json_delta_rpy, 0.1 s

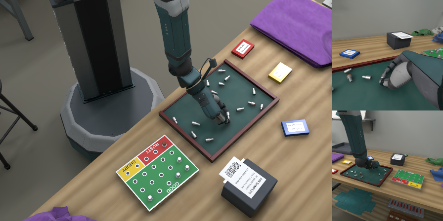R 601 288 22, 18 62 -76, 96 -28 0, 13, tips 16 27 124, 15 67 125, 7 44 73. Camera 1164 -145 1133, -50 19 -84, 38 93 -1

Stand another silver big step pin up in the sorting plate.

{"arm": {"position": {"x": 0.0, "y": -0.1, "z": 5.0}, "grip": 0.15, "thumb": {"thumb_x": -0.4, "thumb_y": -3.8, "thumb_z": 0.4}, "index": {"index_x": 0.0, "index_y": 1.0, "index_z": 0.0}}}
